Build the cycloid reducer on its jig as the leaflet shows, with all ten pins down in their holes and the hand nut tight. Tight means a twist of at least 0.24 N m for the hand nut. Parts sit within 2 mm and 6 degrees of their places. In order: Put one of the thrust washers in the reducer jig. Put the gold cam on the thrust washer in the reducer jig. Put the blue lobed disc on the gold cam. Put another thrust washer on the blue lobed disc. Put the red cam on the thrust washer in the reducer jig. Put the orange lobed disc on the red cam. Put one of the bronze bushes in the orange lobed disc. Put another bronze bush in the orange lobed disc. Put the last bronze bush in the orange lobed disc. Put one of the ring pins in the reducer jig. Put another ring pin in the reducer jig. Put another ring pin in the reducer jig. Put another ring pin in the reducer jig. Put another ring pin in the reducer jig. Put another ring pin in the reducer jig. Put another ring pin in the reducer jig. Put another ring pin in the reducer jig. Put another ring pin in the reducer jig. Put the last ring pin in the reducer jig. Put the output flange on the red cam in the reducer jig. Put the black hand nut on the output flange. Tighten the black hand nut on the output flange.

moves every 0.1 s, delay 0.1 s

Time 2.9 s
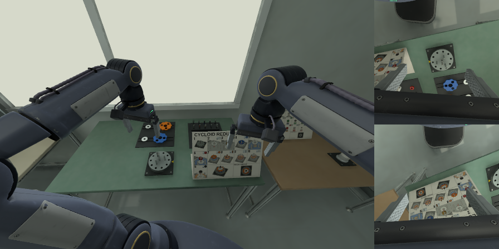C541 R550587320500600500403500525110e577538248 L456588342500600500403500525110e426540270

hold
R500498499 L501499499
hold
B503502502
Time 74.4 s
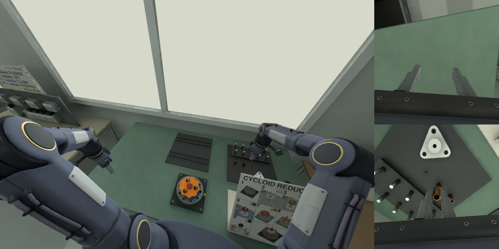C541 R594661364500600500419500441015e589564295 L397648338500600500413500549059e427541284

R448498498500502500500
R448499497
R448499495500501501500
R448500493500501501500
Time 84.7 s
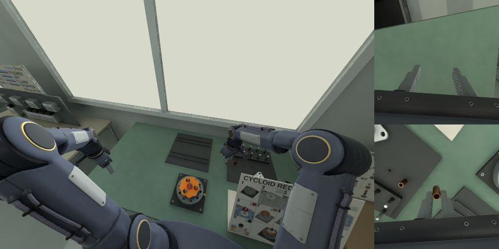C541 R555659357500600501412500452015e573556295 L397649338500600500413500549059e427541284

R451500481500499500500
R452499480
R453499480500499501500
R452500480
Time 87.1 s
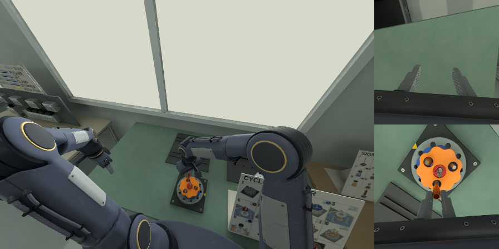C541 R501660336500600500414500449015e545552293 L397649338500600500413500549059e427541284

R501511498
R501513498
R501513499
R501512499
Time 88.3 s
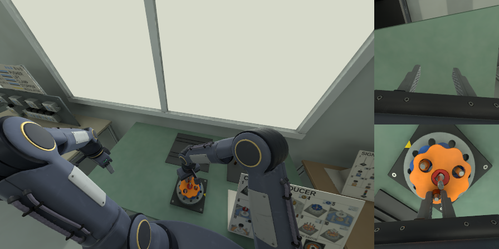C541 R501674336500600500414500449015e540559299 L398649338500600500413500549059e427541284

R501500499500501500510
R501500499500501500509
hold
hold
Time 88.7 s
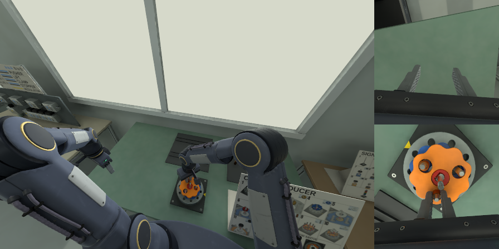C541 R501675336500600500414500449015e540559300 L398649338500600500413500549059e427541284

hold
hold
R500498498
R500492498
R501485499
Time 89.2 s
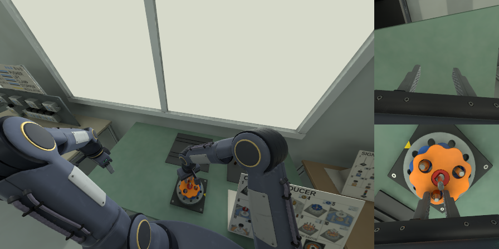C541 R501674336500600500414500450024e541558299 L398649338500600500413500549059e427541284

R504480501
R509479503500501501508
R517486506500503501500
R525496509500504500500
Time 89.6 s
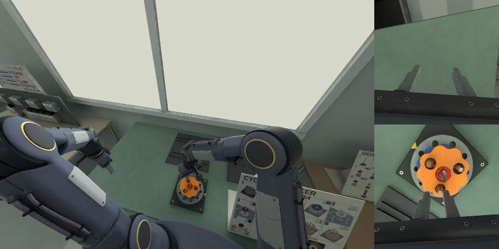C541 R503666337499600500413499450024e544555296 L398649338500600500413500549059e427541284

R533502513500506500500
R539504516500507500500
R546505519500508500500
R548506520500508500500
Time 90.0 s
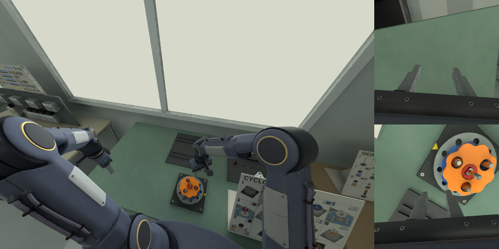C541 R518667344499600500409499459032e552555297 L398649338500600500413500549059e427541284

R549506520500508499500
R549506520500508499500
R550506521501508500500
R550506520501508500500
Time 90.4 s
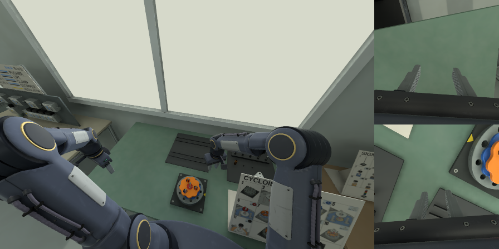C541 R542671354500600500404500472032e564559300 L397649338500600500413500549059e427541284

R549506520500508500500
R549506520500509500500
R548506520500509500500
R547505519500508500500
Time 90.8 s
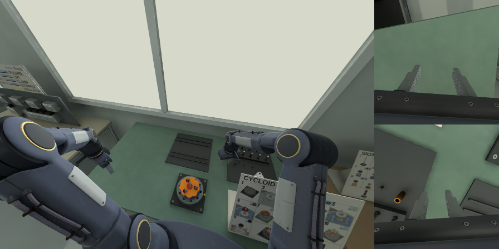C541 R560673362499600500402499483032e571563303 L397649338500600500413500549059e427541284

R542505517500507500500
R534504514501506499500
R525503510501504499500
R515501505500502500500
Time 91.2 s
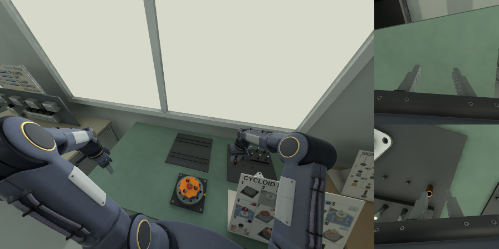C541 R577675370500600500400500493032e578570306 L397649338500600500413500549059e427541283

R508500502
hold
hold
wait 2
R501505499501501500500
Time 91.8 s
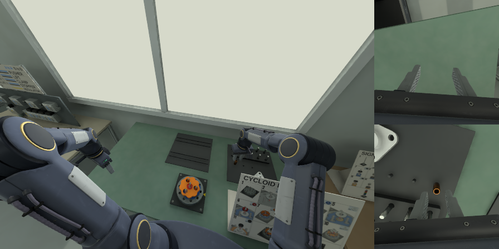C541 R580676371500600500400500494032e580572306 L397649338500600500413500549059e427541283

R501511500
R500514499
R500512499
R500507499
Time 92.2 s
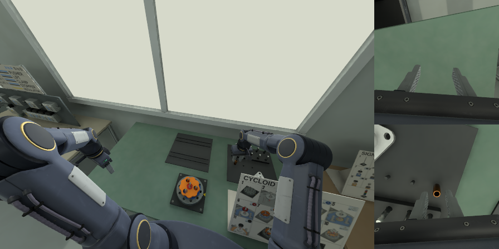C541 R580680371500600500400500495032e580574308 L397649338500600500413500549059e427541283

hold
hold
R501499499500500500468
hold
hold
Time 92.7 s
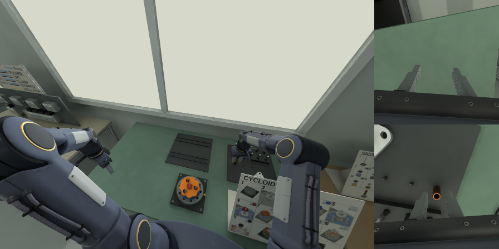C541 R580682371500600500400500495032e580575308 L397649338500600500413500549059e427541283

hold
hold
hold
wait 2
R500492499
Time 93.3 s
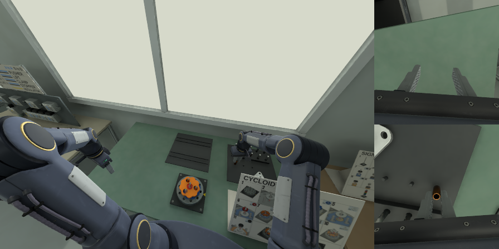C541 R580682371500600500400500495015e580575309 L397649338500600500413500549059e427541283

R499483498
R496473497
R493468495
R484470489
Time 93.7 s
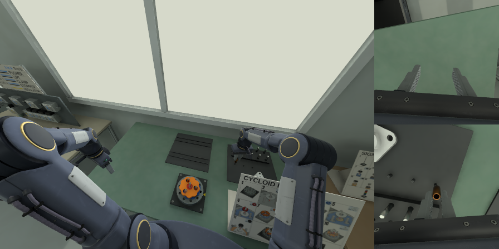C541 R579674370500600501400500495015e579571306 L397649338500600500413500549059e427541283

R474474485
R466480481500501500500
R462486478
R458489475
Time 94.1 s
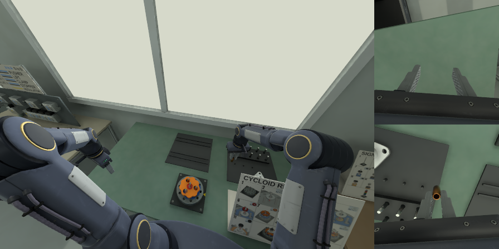C541 R566664364500600501400500495015e575561300 L397649338500600500413500549059e427541284

R457489474
R456488473499501500500
R456488472
R455488472
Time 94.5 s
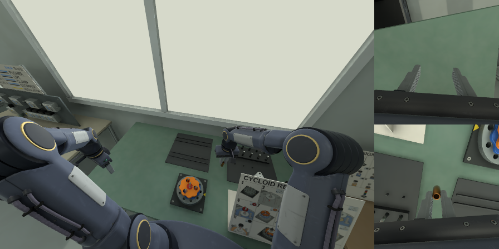C541 R548659353500600500400500496015e567554294 L397649338500600500413500549059e427541284

R457488472
R457489472500501501500
R457489472
R456488471
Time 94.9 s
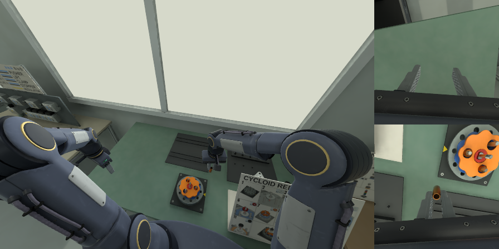C541 R529654341500600501400500497015e559548287 L397649338500600500413500549059e427541284

R457488472500501500500
R459489473
R461490474
R464497476
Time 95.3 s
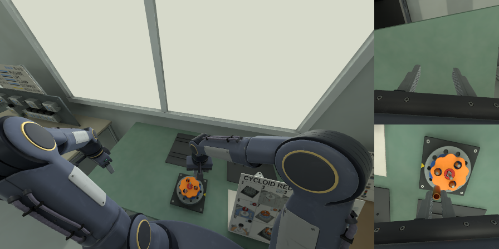C541 R510650330500600501400500498015e551544281 L397649338500600500413500549059e427541284

R469506479
R478517485
R488524491
R495522496500501501500
